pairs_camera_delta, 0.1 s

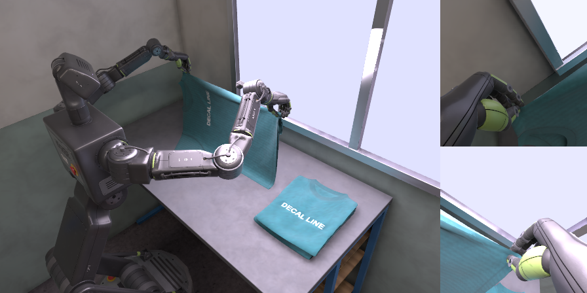R 230 -130 1340, 23 69 69, 73 -59 35, 0, tips 15 45 122, 16 60 125, 4 57 125, -12 52 122, -28 53 109. L -177 -388 1728, 23 70 68, -73 59 -35, 0, tips 17 -50 120, 26 -55 125, 5 -54 125, -12 -50 122, -27 -51 109. Base. Camera 1061, -7 -80 -60

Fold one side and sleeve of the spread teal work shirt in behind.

R: position x=-1 y=-9 z=-7 thumb thumb_x=+5 thumb_y=+30 thumb_z=-18 index index_x=+4 index_y=-23 index_z=-10 middle middle_x=+1 middle_y=-11 middle_z=-5 ring ring_x=+0 ring_y=+1 ring_z=+0 little little_x=+0 little_y=+0 little_z=+0 | L: position x=-1 y=-9 z=-6 thumb thumb_x=+3 thumb_y=-26 thumb_z=-16 index index_x=-7 index_y=+20 index_z=-9 middle middle_x=+0 middle_y=+11 middle_z=-5 ring ring_x=+0 ring_y=+0 ring_z=+0 little little_x=+0 little_y=+0 little_z=+0 | base forward=+0 left=+0 turn_left=+0.0
